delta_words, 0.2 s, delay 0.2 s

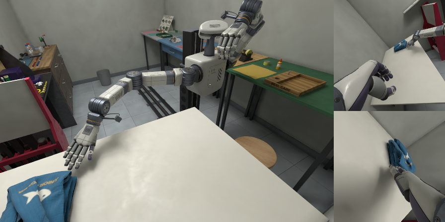R -374 560 471, -24 96 -12, -18 -17 -97, 29, tips 56 104 74, 27 143 97, 4 154 102, -18 144 98, -40 123 85. L 234 219 696, -17 97 -19, 68 25 69, 22, tips 15 -28 124, 21 -66 125, 4 -65 125, -13 -67 121, -28 -68 109. Base. Camera 1362, -3 58 81, 100 5 0

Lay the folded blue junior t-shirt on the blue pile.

R left 2 down 2 near 11 tipright 1 close 1t499500500i500500499m500500500r500500500l500500500 L right 0 open 1t500501500i500499500m500500500r500500500l500501500 B500500500
